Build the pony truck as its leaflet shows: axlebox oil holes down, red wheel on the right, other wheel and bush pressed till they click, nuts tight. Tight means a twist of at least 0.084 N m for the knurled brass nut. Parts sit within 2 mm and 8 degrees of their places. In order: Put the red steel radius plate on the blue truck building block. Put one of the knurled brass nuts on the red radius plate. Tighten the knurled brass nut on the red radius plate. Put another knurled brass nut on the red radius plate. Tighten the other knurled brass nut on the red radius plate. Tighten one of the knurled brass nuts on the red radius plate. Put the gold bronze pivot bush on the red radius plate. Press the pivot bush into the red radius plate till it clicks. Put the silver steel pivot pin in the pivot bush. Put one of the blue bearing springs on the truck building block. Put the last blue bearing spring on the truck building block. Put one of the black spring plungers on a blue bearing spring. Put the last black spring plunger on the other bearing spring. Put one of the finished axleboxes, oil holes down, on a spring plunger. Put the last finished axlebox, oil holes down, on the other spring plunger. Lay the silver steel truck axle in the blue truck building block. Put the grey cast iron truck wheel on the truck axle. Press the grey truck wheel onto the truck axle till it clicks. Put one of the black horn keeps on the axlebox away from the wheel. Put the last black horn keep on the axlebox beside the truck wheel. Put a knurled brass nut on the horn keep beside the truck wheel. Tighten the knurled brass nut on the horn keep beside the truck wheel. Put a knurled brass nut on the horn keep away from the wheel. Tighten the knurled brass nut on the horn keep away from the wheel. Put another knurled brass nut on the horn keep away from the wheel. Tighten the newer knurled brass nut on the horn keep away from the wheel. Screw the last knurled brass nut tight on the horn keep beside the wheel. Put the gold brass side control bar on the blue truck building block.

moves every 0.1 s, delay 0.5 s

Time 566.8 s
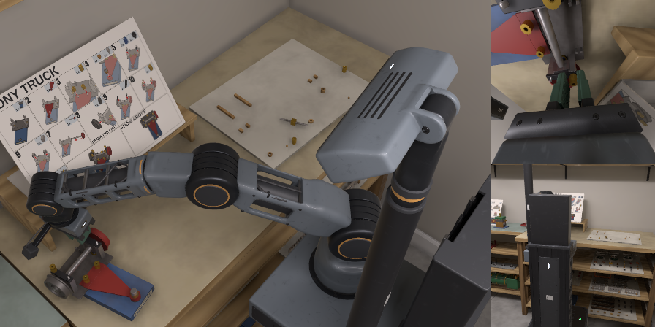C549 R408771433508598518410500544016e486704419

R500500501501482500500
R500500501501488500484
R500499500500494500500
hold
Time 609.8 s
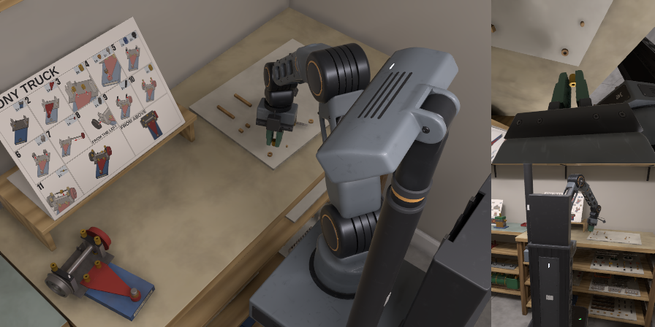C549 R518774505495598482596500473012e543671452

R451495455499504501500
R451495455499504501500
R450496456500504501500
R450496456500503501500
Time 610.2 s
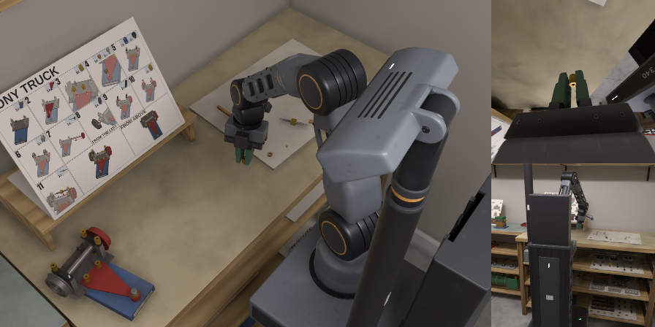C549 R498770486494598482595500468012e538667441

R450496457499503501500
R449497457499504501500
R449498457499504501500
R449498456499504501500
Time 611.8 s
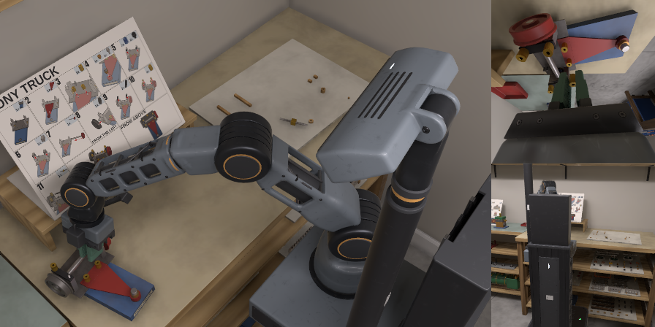C549 R415766415490598484587500451012e499685418

R499500500
hold
hold
R500500500500501500500
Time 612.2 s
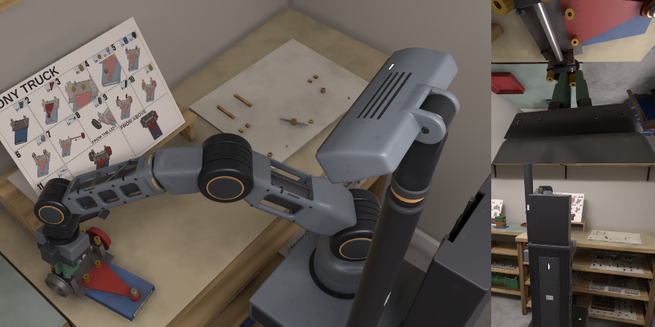C549 R406767407490598484587501451012e492694415

hold
hold
R500501500
R500503500
R500505500
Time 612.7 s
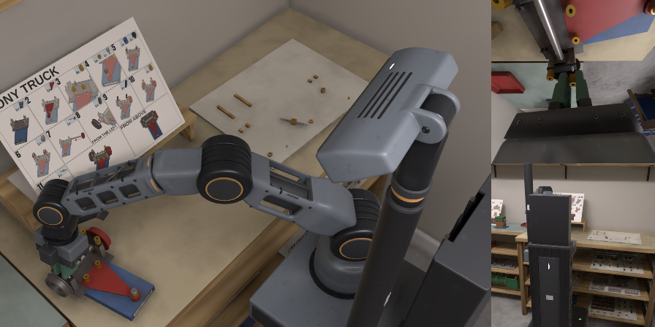C549 R405768407490598483587501451012e492694415

R500507500
R501507500
R501505500
R500504500
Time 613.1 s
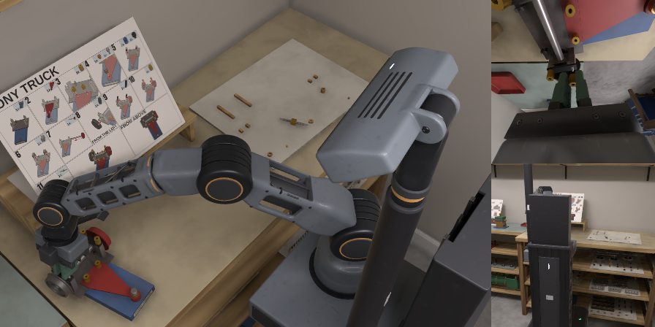C549 R405768407489598484586501450012e492694415

R500504500
R500504500500504499500
R500503500500509499500
R500500499500516500500
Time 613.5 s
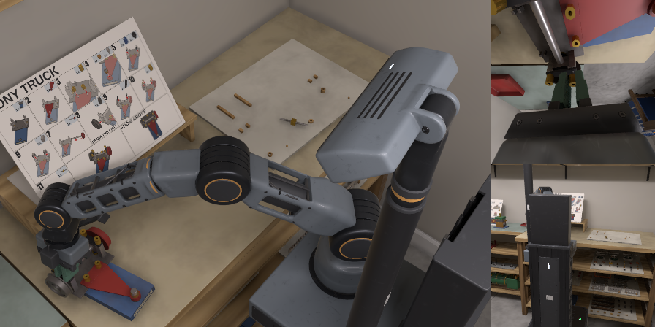C549 R405770407489598483586501450012e491695415

R500500499500521500500
R500500500500523500500
R499500500500523500500
R500500500500519500500
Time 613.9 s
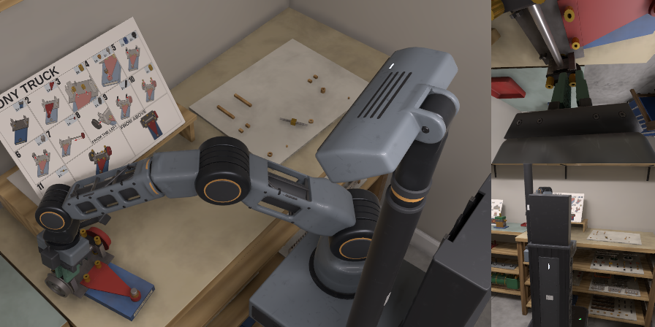C549 R405771407489598484584500446012e491695415

R500500499500513500500
hold
R500500499499502500500
hold
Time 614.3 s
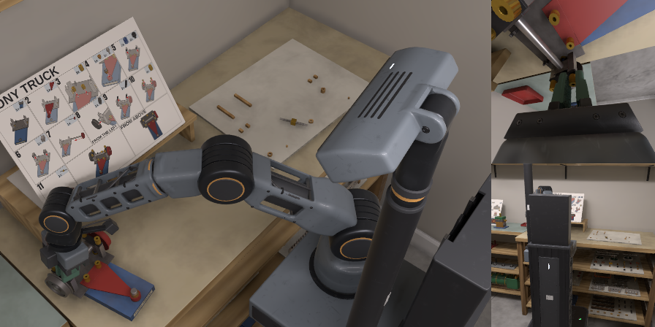C549 R405771407485598488565501424012e492693414

hold
R500500499500500500504
hold
hold
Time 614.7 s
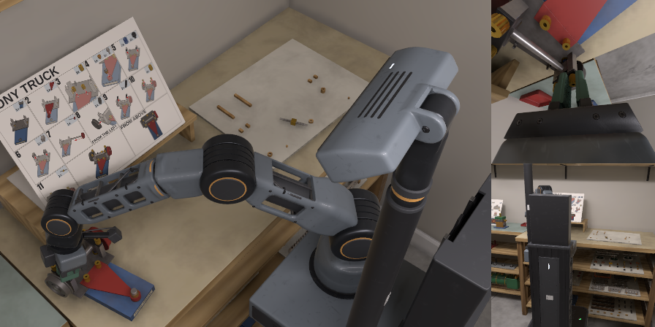C549 R405771407483598490552501415012e493692413

hold
hold
hold
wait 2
R499500502
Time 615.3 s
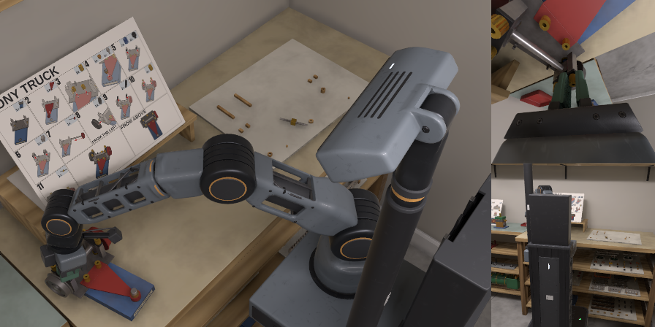C549 R405771407483598490552500414016e493692414

R497499503500500501500
R491498499
R488497494
R492498492
R501499493
R516503503
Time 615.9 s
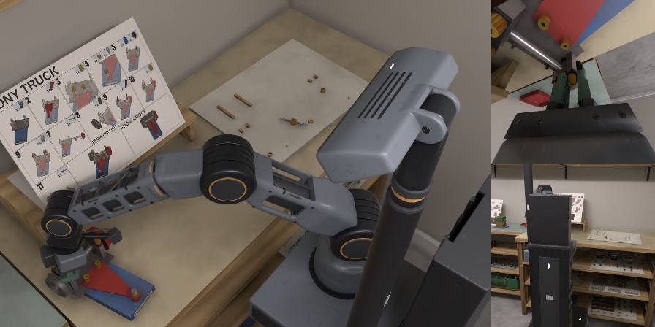C549 R405771407483598490552500414016e493692414

R526506513
R521505514
R504502509
R484498497
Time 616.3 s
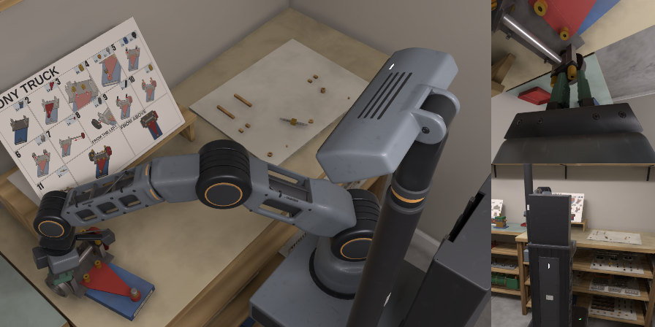C549 R402771405482598490552501414016e491695413

R475495487
R481494485
R497497491
R517502503
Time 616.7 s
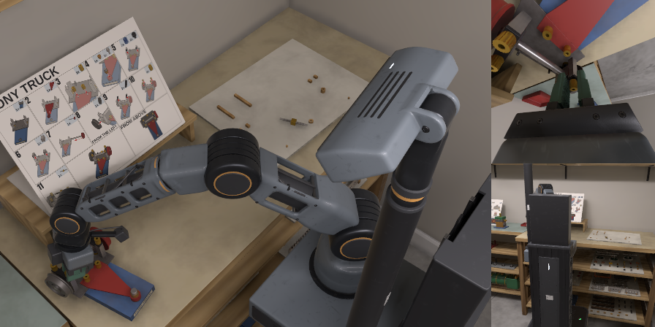C549 R408772409481598490552501414016e495689414

R526506513
R520506514
R504503509
R485498497
